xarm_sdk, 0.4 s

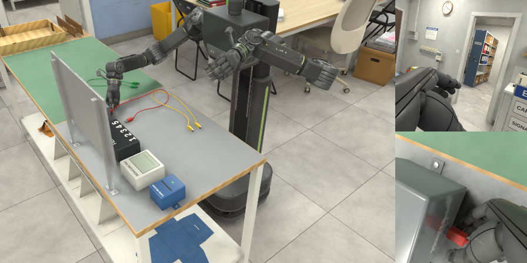R 636 -172 46, 45 86 -24, 15 -34 -93, 28, tips 12 24 106, 17 64 106, 3 66 104, -8 32 49, -18 31 46. L 487 340 397, 81 -35 -46, -52 -79 -32, 81, tips 13 10 103, 18 -89 104, 3 -89 105, -11 -90 102, -24 -88 86. Base. Camera 1156 1126 912, -50 -63 -60, -78 62 1
right.set_servo_cartesian([636.4, -171.7, 45.9, -104.6, -16.1, -23.3])
right.set_gripper_position(297)
right.move_thumb(12.5, 24.4, 105.8)
right.move_index(16.6, 64.3, 106.1)
right.move_middle(2.7, 65.9, 104.0)
right.move_ring(-7.9, 31.8, 49.4)
right.move_little(-17.8, 31.4, 46.0)
left.set_servo_cartesian([486.9, 340.0, 397.4, -145.6, -56.1, -62.9])
left.set_gripper_position(850)
left.move_thumb(12.6, 10.3, 103.3)
left.move_index(17.8, -89.0, 104.3)
left.move_middle(3.3, -89.5, 105.3)
left.move_ring(-10.6, -90.1, 102.1)
left.move_little(-23.6, -87.9, 85.7)
base.move(0.0, 0.0, 0.0)

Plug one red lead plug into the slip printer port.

right.set_servo_cartesian([636.1, -172.8, 44.0, -104.6, -16.0, -23.3])
right.set_gripper_position(196)
right.move_thumb(13.7, 28.1, 105.1)
right.move_index(16.6, 59.4, 106.2)
right.move_middle(1.4, 60.7, 105.1)
right.move_ring(-8.0, 31.8, 49.5)
right.move_little(-17.6, 31.5, 46.0)
left.set_servo_cartesian([487.5, 339.5, 397.4, -145.6, -56.0, -62.9])
base.move(-0.1, -0.1, 0.0)
